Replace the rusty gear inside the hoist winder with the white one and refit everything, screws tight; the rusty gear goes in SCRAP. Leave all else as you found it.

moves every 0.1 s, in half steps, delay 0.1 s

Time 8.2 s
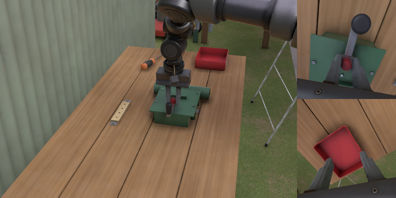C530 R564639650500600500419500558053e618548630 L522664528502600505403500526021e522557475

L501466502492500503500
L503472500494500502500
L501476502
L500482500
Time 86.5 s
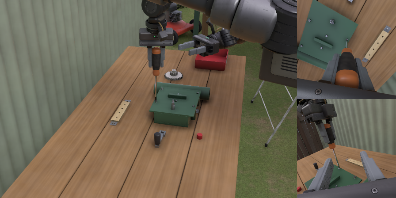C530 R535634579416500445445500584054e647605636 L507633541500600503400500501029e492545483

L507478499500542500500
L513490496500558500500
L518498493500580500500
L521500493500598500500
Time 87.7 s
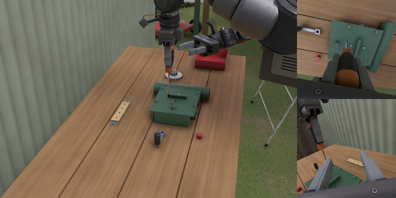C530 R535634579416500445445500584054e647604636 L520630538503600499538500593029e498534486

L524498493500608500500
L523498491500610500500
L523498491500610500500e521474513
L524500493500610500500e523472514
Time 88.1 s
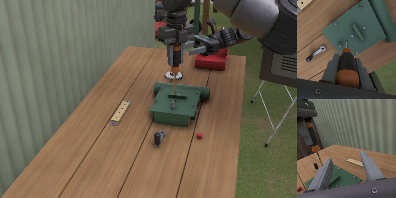C530 R535634579416500445445500584054e647604636 L525629536501600497593500538029e501529489

L524498493499610499500e523476514
L523498494499608499500e520480511
L523498494500610500500
L524498493500610500500
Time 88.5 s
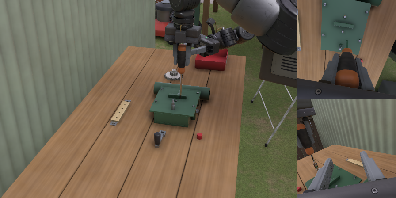C530 R535634579416500445445500584054e647605636 L530629535499600497591500460029e506524492

L524498493500610500500
L524498493500610500500e520480508
L523498494500610500500e521480510
L523498494497610500500
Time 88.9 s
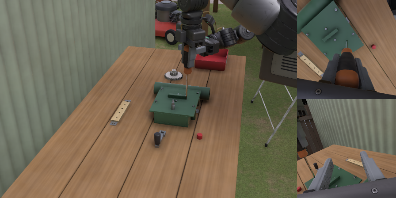C530 R535634579416500445445500584054e647604636 L535629534497600499534500406029e510520494

L525500494497606500500
L523500494500600500500
L518498496500584500500
L513498496500564500500e510490501
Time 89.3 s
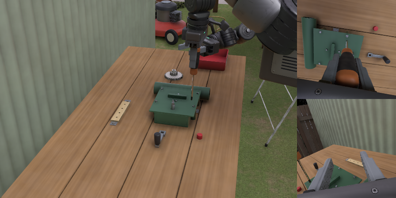C530 R535634579416500445445500584054e647604636 L539629533497600501460500408029e513518495

L507498499500536500500
L504500499
hold
hold
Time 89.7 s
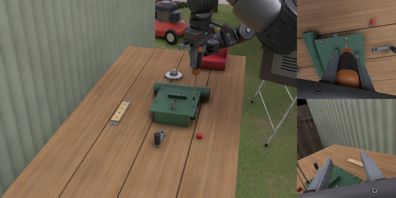C530 R535634579416500445445500584054e647604636 L541629532497600502441500419029e514516496

L500514500
L503528500
L503530500
L500520500
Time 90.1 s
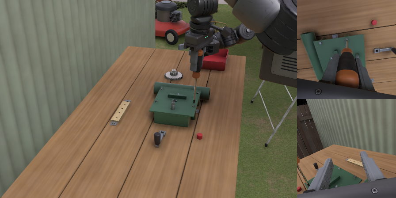C530 R535634579416500445445500584054e647604636 L541633532497600502441500419029e514519497

L500514500
L500508500
hold
hold
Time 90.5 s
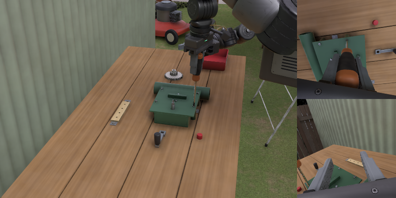C530 R535634579416500445445499584054e647604636 L541635532497600502441500419029e513521499

hold
L499506499500454497500
L499506499501408499500e497510503
L500504497500386500500
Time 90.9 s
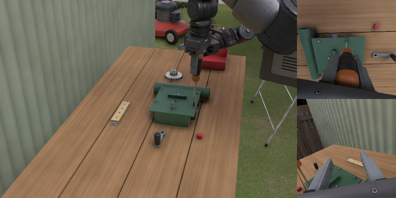C530 R535634579416500445445500584054e647604636 L541635532497600501460500408029e513522499

L501502499500384500500
L501502499500384500500
L501504499501384499500e490514499
L500502497501386499500
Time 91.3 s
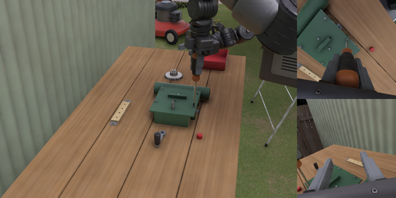C530 R535634579416500445445500584054e647604636 L541635532496600498541500409029e512524499

L501502499501386499500
L501502499501384499500
L501502499501384499500e484516493
L503502500501384499500
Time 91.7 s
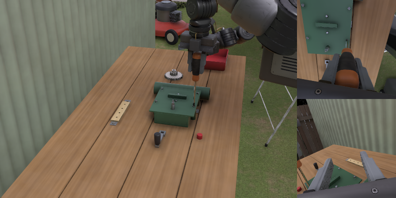C530 R535634579416500445445500584054e647605636 L541635532498600497591501459029e510527499

L503502500501384499500
L503502500501384499500e480518489
L501502501501386499500
L501502501501386499500e484516490
